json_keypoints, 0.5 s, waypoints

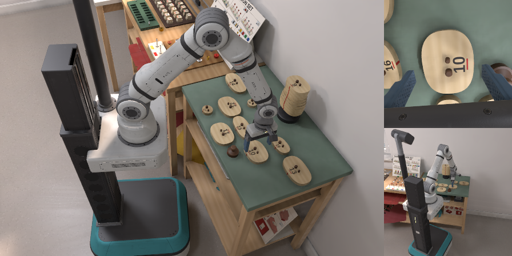R 531 -58 55, 0 0 -100, -96 -29 0, 94. Base. Camera 183 -897 1156, 6 65 -76, 100 -8 1
{"arm": {"points": [531.0, -57.6, 175.3, 585.8, -41.7, 55.3, 476.5, -74.2, 55.3]}, "base": [0.0, 0.0, 0.000]}

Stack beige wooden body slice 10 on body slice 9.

{"arm": {"points": [530.2, -56.6, 133.9, 585.1, -40.9, 14.0, 475.8, -73.4, 13.9]}}
